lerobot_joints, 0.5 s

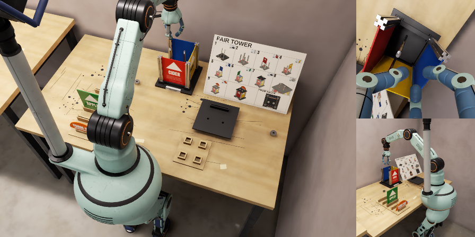R joints -2 41 67 -1 65 3, 618 16 268, 2 -1 -100, 100 -2 2, 24, tips 0 -20 146, 17 10 147, -17 10 146. Torso joints 304. Base. Camera -462 -406 1252, 53 20 -82, 33 -95 -2
{"j1.pos": -1.8, "j2.pos": 40.7, "j3.pos": 67.2, "j4.pos": -1.1, "j5.pos": 65.4, "j6.pos": 3.5, "grip.pos": 17, "thumb_x.pos": 0.0, "thumb_y.pos": -19.7, "thumb_z.pos": 146.3, "index_x.pos": 17.4, "index_y.pos": 10.1, "index_z.pos": 146.7, "middle_x.pos": -17.1, "middle_y.pos": 9.8, "middle_z.pos": 146.5, "t1.pos": 304.4, "forward.pos": 0.0, "left.pos": 0.0, "turn_left.pos": 0.0}

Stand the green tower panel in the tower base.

{"j1.pos": -11.6, "j2.pos": 23.8, "j3.pos": 95.0, "j4.pos": -1.7, "j5.pos": 55.2, "j6.pos": 12.9, "grip.pos": 17, "thumb_x.pos": 0.0, "thumb_y.pos": -19.7, "thumb_z.pos": 146.3, "index_x.pos": 17.6, "index_y.pos": 10.1, "index_z.pos": 146.7, "middle_x.pos": -17.2, "middle_y.pos": 9.7, "middle_z.pos": 146.6, "t1.pos": 304.3, "forward.pos": 0.0, "left.pos": 0.1, "turn_left.pos": 0.0}
